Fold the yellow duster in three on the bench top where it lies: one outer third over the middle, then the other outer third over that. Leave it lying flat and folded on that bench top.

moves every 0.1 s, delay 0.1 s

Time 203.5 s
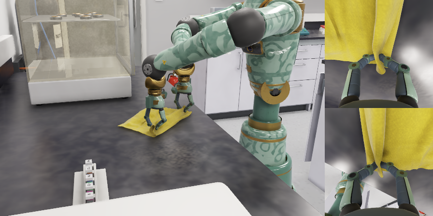C519 R515582486500600500413500550000t500494594i500504594e522523547 L492583450500600500587500450000t500504593i500494594e544512426

hold
R500499502t500518488i500473477 L500498502t500482487i500527479
R498499503t500506497i500487492 L498499503t500495497i500513493
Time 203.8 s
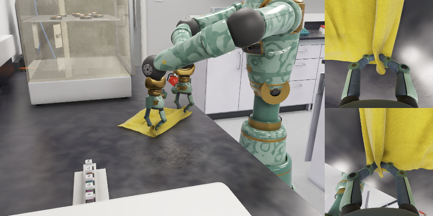C519 R515582486500600500413500550000t500494594i500504594e522523547 L492583450500600500587500450000t500504593i500494594e544512426

R495500505t500490502i500509501 L495499505t500512502i500492502
R492500507t500483503i500518503 L492499507t500518503i500484503
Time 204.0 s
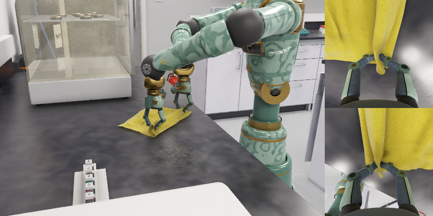C519 R514582486500600500413500550000t500493594i500504594e522523547 L491583451500600500587500450000t500505594i500494594e544512427

R487500511t500482502i500522502 L487499511t500519503i500480503
R482499514t500489501i500515502 L483499514t500511501i500487502
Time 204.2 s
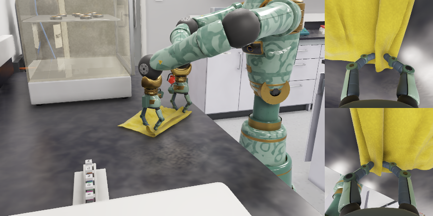C519 R512583488500600500413500550019t500483596i500513596e522523548 L489583452500600500587500450020t500517596i500486596e542512428

R480499515t500497500i500506500 L480499515t500503500e481502521
R480499515 L480498515i500499500e480502523
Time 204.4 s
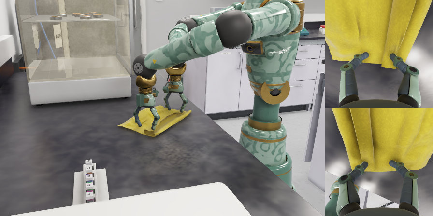C519 R507583491500600500413500550036t500476596i500523597e522523550 L485583455500600500587500450035t500524596i500478597e539513431

R483495513500501500500t500501500 L483494513500501500500
R486492511t500503499i500494499 L486492511500502500500
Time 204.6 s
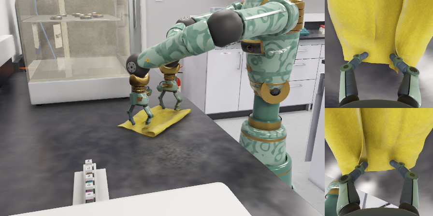C519 R503583494500600500413500550035t500477596i500523597e521523551 L480582458500600500587500450035t500523596i500477597e535513436

R486493511500502500500t500501500i500499500 L487493511500502500500
R486497511500502501500 L487496511500502500500
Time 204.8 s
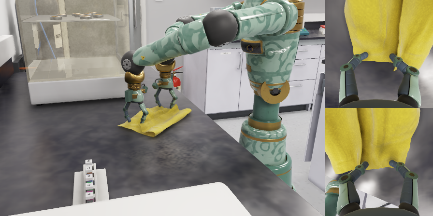C519 R500581495501600500414500551032t500478596i500521596e521522553 L477581460500600500586500449035t500523596i500478597e533513439

R489499510500502501500 L489499509500502500500
R494500506500502500500i500502500 L494501506
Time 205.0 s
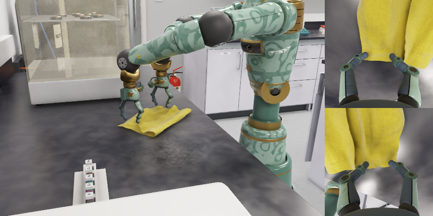C519 R496581498500600500415500552032t500478596i500521597e521522554 L474580462500600500585500447035t500523596i500478597e530514442

R498500503 L498500503500501501500
hold
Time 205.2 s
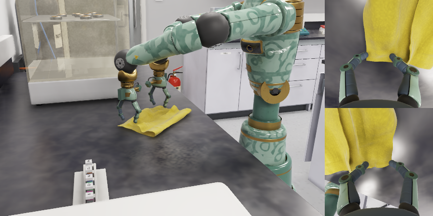C519 R495581498500600500416500554033t500478596i500522597e521522554 L472581463500600500585500447035t500523596i500478597e529515444

hold
hold
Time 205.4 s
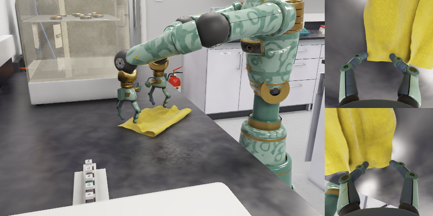C519 R495581498500600500416500554034t500478596i500522597e521522554 L472581463500600501584501446035t500523596i500478597e529515444

R500505499 L502504501499500500500
R499510497499500501500 L502510500
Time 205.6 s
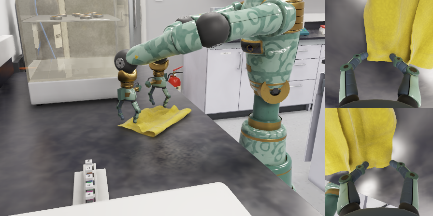C519 R495581498500600500416500554034t500478596i500522596e521522554 L472581463500600500584501446035t500523596i500478597e529515444

R500511498 L502511500
R501508500 L501508500
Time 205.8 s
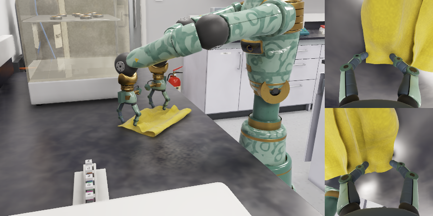C519 R494584497500600500416500554034t500478596i500522596e521523553 L472584463500600500584500446035t500523596i500478597e529516445

R502504501 L502504501
R501504501t500499500i500500501
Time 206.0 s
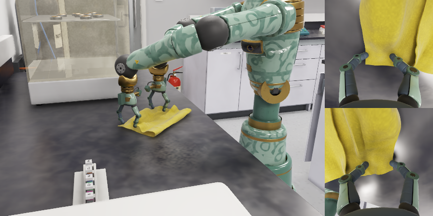C519 R494584497499600499416500554034t500478596i500523596e522524552 L472584463499600500584500446034t500523596i500478596e529517445

hold
Rt500499501
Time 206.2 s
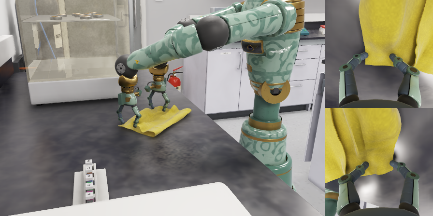C519 R494584497499600499416500554034t500478596i500523596e522524552 L472584463499600500584500446035t500523596i500478596e529517446

Rt500504501i500496501 L502504501500500499500t500495501i500504501
hold
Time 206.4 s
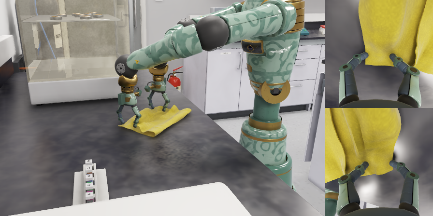C519 R494584497499600499416500554034t500478596i500522596e522524552 L472584463499600500584500446035t500523596i500478596e528517446

Lt500495500
Rt500505500 Lt500495500
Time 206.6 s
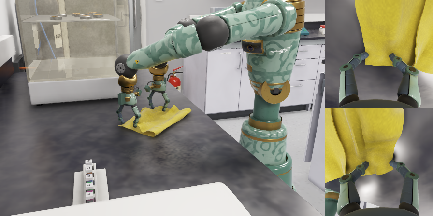C519 R494584497499600499416500554033t500478597i500522596e522524552 L472584463500600500584500446033t500522597i500478597e528517446

R501503501 Li500505500
Lt500498500i500502500
Rt500507498i500491498 L502504500t500486496i500519495
R502504501t500518493i500474490 Lt500475489i500532484
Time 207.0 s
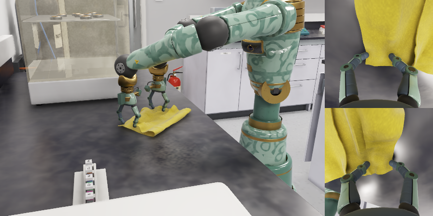C519 R494584497499600499416500554031t500480597i500522596e522524552 L472584463500600500584500446032t500522597i500479596e528517446

Rt500527486i500464479 Lt500470484i500538475
Rt500522489i500471483 Lt500481490i500523485
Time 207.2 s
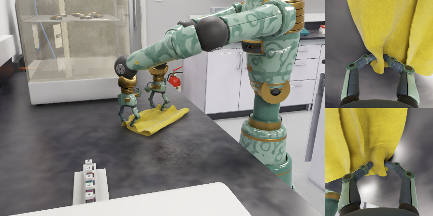C519 R494585497500600499416500554007t500490593i500508592e522525552 L472585463500600500584499446000t500507592i500497591e528517446

Rt500511496i500486494 L502500501t500491497i500511496
R502501502t500506500i500492499 L502502501t500495500i500506500
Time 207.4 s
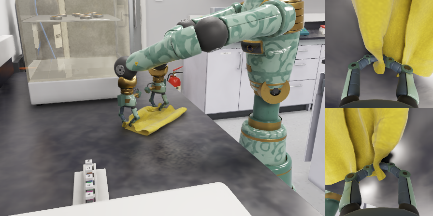C519 R494585497500600499416500554000t500494592i500505591e522525552 L472585463500600500584500446000t500506592i500497591e528518446

R501502502t500503501i500496501 L502503501t500498501i500502501
R501503501t500501501i500498501 L502504501t500499501i500500502
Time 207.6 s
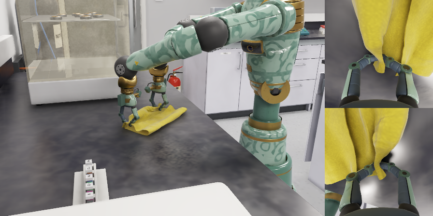C519 R494585497499600499416500554000t500494593i500505592e522525552 L472585463500600500584500446000t500506593i500496592e528517446

R501504501t500502500i500497500 Lt500498501i500502501
Li500503500
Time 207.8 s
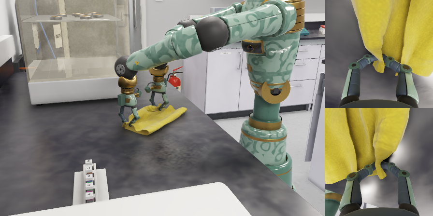C519 R495585497499600499416500554001t500494593i500506594e522525552 L472585463500600500584500446000t500506593i500496592e528518446

Rt500504500i500493498 Lt500495499i500507498
Rt500512495i500482490 Lt500486493i500519489
Rt500519488i500472478 Lt500479486i500527478
Rt500520486i500471476
Rt500520486i500471475
R501503502
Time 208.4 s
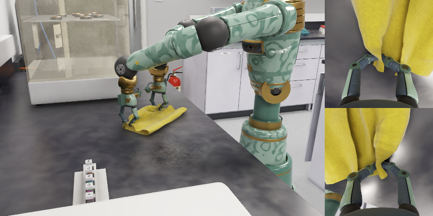C519 R495585497499600499416500554000t500496593i500506594e522525552 L472585463500600500584500446000t500505593i500496593e528518446

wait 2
R502498501 L503499501
R503493500 L504494500
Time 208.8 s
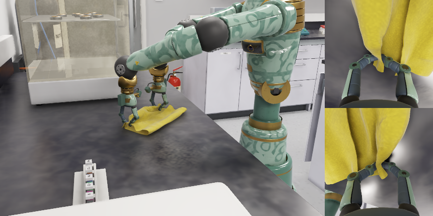C519 R495585497499600499416500554000t500496593i500506594e522525552 L472585463500600500584500446000t500505593i500496593e528518446

R506487498 L506488497i500527477
R510484497i500470475 L510483495t500480485
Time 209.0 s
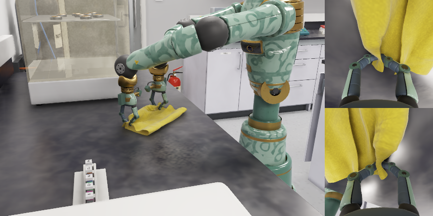C519 R495584497500600500416500554000t500496593i500506594e522524552 L473584462500600500584499446000t500505593i500496593e529517445

R513485496 L513484494i500528476
R514487495 L514487493
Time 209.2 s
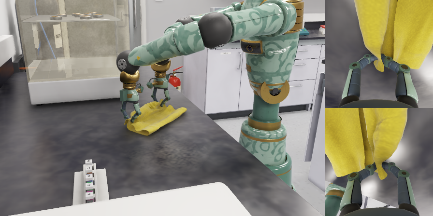C519 R497580496499600500416500554000t500496593i500506594e521523553 L475580461500600500584500446000t500505593i500496593e530515442

R515492494 L515492492
R516497493 L515496491t500479485
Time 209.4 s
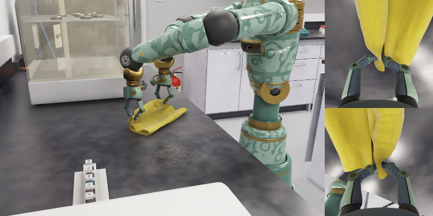C519 R500578495499600499416500554000t500496593i500506594e521521553 L478578459500600500584500446000t500505593i500496593e533513439

R514503493 L514502492
R512507495 L512507494
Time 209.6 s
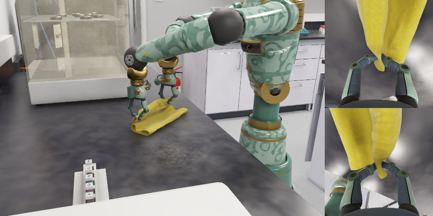C519 R503578493499600499416500554000t500496593i500506594e521521553 L481578457500600500584500446000t500505593i500496593e535512436

R509508497 L508509496
R506507499 L505508498
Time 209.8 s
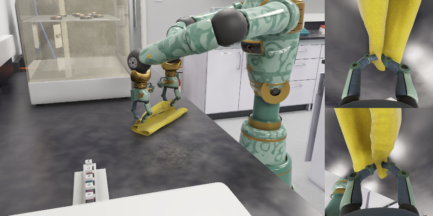C519 R505580492499600500416500554000t500496593i500506594e521522552 L483580456500600500584500446000t500505594i500496593e537512434

R503504500 L503504499
hold
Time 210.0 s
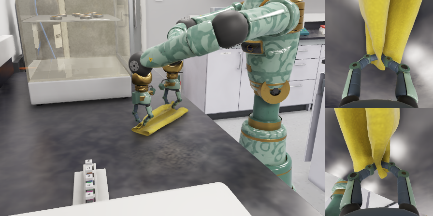C519 R506581491500600500416500554000t500496593i500506594e521523551 L483581455500600500584500446000t500505594i500496593e537513433

R501500501
hold
hold
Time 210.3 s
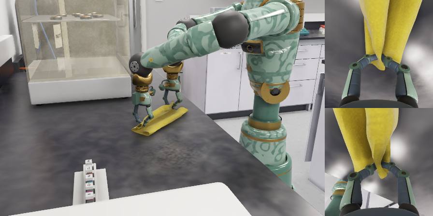C519 R506582491500600499416500554000t500496593i500506594e522524551 L483582455500600500584500446000t500505594i500496593e537513433

hold
R502500501t500517488i500473479 L503499501t500482488i500526480
R504500499t500505497i500487493 L504500499t500495496i500512493
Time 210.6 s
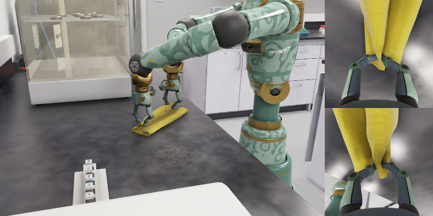C519 R506582491500600499416500554000t500496593i500506594e522524551 L483582455500600500584500446000t500505594i500496593e537513433

R507501497t500488503i500508502 L507500497t500511502i500491502
R511501495t500482503i500516502 L511501495t500517502i500482503
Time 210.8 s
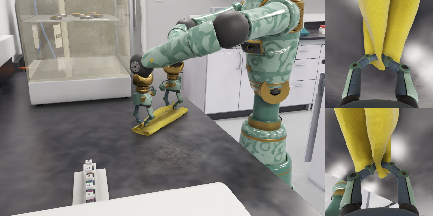C519 R507582490499600499416500554001t500494593i500506594e522524551 L485582455500600500584500446000t500507594i500496593e538513432

R516500492t500480503i500519503 L516500491t500519503i500478504
R520500489t500489501i500513502 L520500488t500511501i500485502
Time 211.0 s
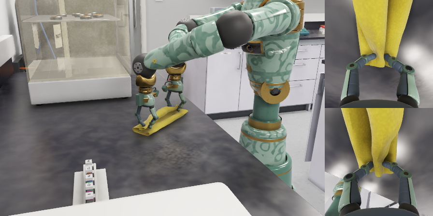C519 R509582489499600499416500554020t500483596i500514596e522524550 L487582453500600500584500446019t500517596i500487595e539513431

R522500487t500497500i500505500e503499487 L522500487t500503500e513495486
R519498487499500500500t500505500i500495500 L520498490t500495500i500505500e513495489
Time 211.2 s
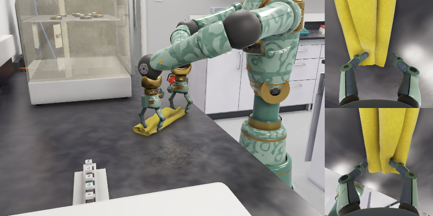C519 R513582487500600500416500554036t500476596i500522597e522525549 L491582450500600500584500446036t500524596i500477597e543513428

R503492492494500503500t500505500i500495500 L508491502502500498500t500495500i500505500
R485487498489500507500t500505500i500495500 L496486515505500496500t500495500i500505500
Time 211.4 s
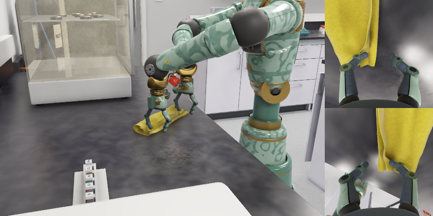C519 R516582484499600498416500554031t500479596i500520597e523524546 L495582449500600500584500446032t500521596i500479597e546512425

R472491501486500510500t500505500i500495500 L487490526507500496500t500495500i500505500
R469498500487500509500t500503499i500495499 L486498529507500496500t500496499i500506499
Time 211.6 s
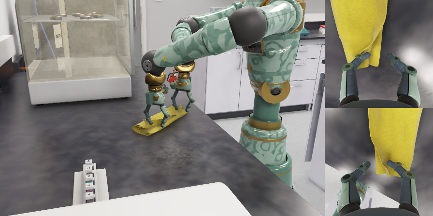C519 R512579483493599489416500554025t500481596i500518597e522523549 L492579453504600505584499446026t500518596i500481597e545511426

R480501500492500506500t500512496i500482493 L492501519505500497500t500487496i500519493
R493500500t500504499i500494498 L498500507t500496499i500507498
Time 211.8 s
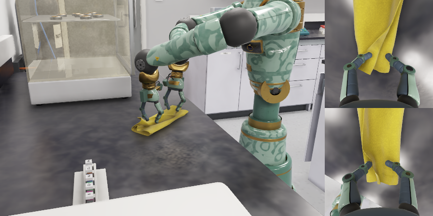C519 R505579483487597480416500554019t500484596i500514596e522523552 L489579459507599510584500446019t500515596i500485596e541512429

Rt500510497i500487495 Lt500489496i500515494
Rt500495502i500508503 Lt500505502i500492503
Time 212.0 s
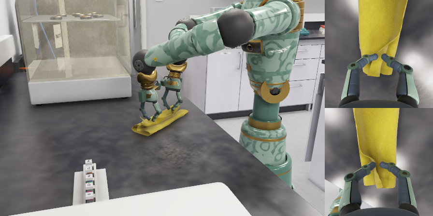C519 R504579483486597479416500554006t500490594i500506593e522524552 L489579459507599511584500446005t500510594i500494593e540513430

Rt500495502
Ri500510504
